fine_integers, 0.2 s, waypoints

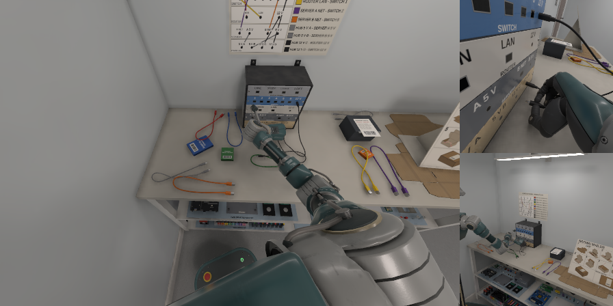R 551 -454 21, 39 -37 -84, -35 -91 24, 0, tips 18 35 106, 19 54 108, 6 44 68, -10 41 61, -22 40 55. Base. Camera 119 -32 633, 53 -21 -82, -37 -93 0
55132,-45402,2070,27094,-4081,6533,0,1764,3504,10614,1872,5430,10813,603,4359,6769,-965,4115,6050,-2150,4034,5461,0,0,0

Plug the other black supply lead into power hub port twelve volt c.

55372,-45413,2317,25946,-4637,6063,0,1864,4504,10114,2071,4556,10319,602,4360,6499,-965,4115,5750,-2141,4130,5287,6,3,3
